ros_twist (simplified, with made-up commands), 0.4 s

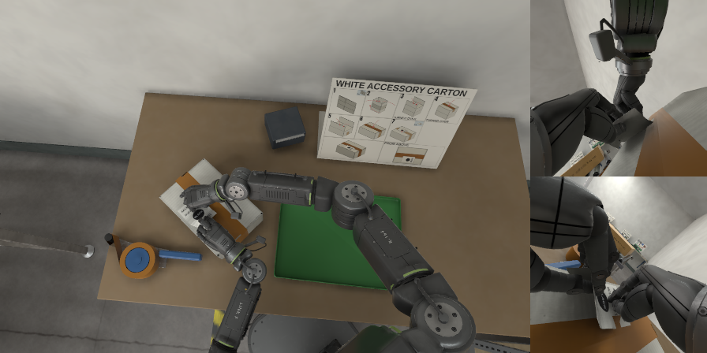R 620 40 116, 16 31 -94, 43 83 35, 0, tips 11 38 100, 20 41 105, 3 40 104, -10 42 102, -23 76 91. L 560 31 138, 82 18 -54, -52 -13 -84, 0, tips 12 -37 102, 18 -42 105, 3 -44 104, -9 -35 99, -23 -40 92. Base. Camera 311 -4 1066, 26 -19 -95, -59 -81 0

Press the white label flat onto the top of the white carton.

right_twist: {linear: {x: 0.000, y: 0.000, z: 0.000}, angular: {x: 0.00, y: 0.00, z: 0.00}}
right_gripper: {position: 0.000}
right_thumb: {thumb_x: 0.000, thumb_y: 0.000, thumb_z: 0.000}
right_index: {index_x: 0.000, index_y: 0.000, index_z: 0.000}
right_middle: {middle_x: 0.000, middle_y: 0.000, middle_z: 0.000}
right_ring: {ring_x: 0.000, ring_y: 0.000, ring_z: 0.000}
right_little: {little_x: 0.002, little_y: -0.004, little_z: -0.001}
left_twist: {linear: {x: 0.000, y: 0.000, z: 0.000}, angular: {x: 0.00, y: 0.00, z: 0.00}}
left_gripper: {position: 0.000}
left_thumb: {thumb_x: 0.002, thumb_y: 0.002, thumb_z: -0.003}
left_index: {index_x: 0.000, index_y: -0.002, index_z: 0.002}
left_middle: {middle_x: 0.000, middle_y: 0.000, middle_z: 0.000}
left_ring: {ring_x: 0.000, ring_y: 0.000, ring_z: 0.000}
left_little: {little_x: 0.000, little_y: 0.000, little_z: 0.000}
cmd_vel: {linear: {x: 0.000, y: 0.000}, angular: {z: 0.000}}
